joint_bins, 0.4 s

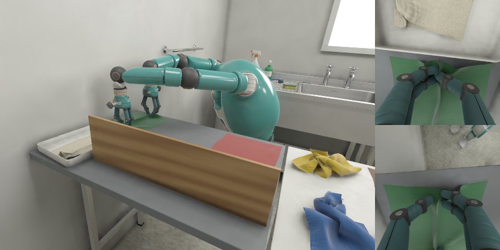R joints 135 8 -94 38 115 -87 -85, 560 146 29, -1 0 -100, -79 62 1, 15, tips 0 -17 145, 12 15 147, -12 15 147. L joints 120 49 -91 38 -76 91 -24, 687 290 14, -4 3 -100, 78 -62 -5, 0, tips 0 4 141, 12 -6 144, -12 -7 144. Torso joints 357. Base. Camera 576 1266 425, -18 -91 -38, -98 17 5

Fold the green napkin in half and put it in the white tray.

127 128 129 126 129 127 128 67 128 123 128 128 134 128 128 134 128 128 128 128 128 128 128 128 0 128 128 128 128 128 128 128 128 128 128 128 128 128
